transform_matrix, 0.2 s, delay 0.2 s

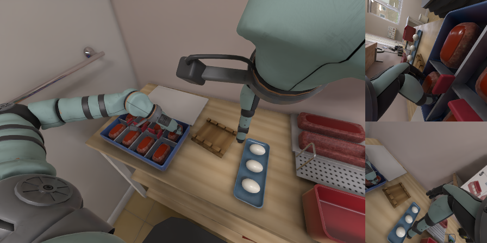R 343 23 302, 0 0 -100, 100 0 0, 81, tips 13 -10 103, 18 89 104, 3 90 105. L 434 242 38, 40 -2 -91, 5 100 0, 21, tips 12 -15 104, 13 -60 105, 5 -37 55. Base. Head 26 41. Camera 137 39 491, 59 33 -74, 43 -90 -6
right matrix: -0.002 1.000 -0.003 0.343 1.000 0.002 -0.004 0.023 -0.004 -0.003 -1.000 0.302; gripper: 0.081; thumb: 0.013 -0.010 0.103; index: 0.018 0.089 0.104; middle: 0.003 0.090 0.105
left matrix: -0.914 0.050 0.403 0.434 0.044 0.999 -0.024 0.242 -0.404 -0.005 -0.915 0.038; gripper: 0.021; thumb: 0.012 -0.015 0.104; index: 0.013 -0.060 0.105; middle: 0.005 -0.037 0.055
base: 0.000 0.000 0.000
head: 0.452 0.715

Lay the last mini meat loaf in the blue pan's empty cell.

right matrix: -0.001 1.000 -0.003 0.343 1.000 0.001 -0.004 0.023 -0.003 -0.003 -1.000 0.302
left matrix: -0.913 0.049 0.404 0.434 0.043 0.999 -0.024 0.242 -0.405 -0.004 -0.914 0.032; gripper: 0.007; thumb: 0.012 -0.020 0.104; index: 0.013 -0.055 0.105; middle: 0.005 -0.038 0.055
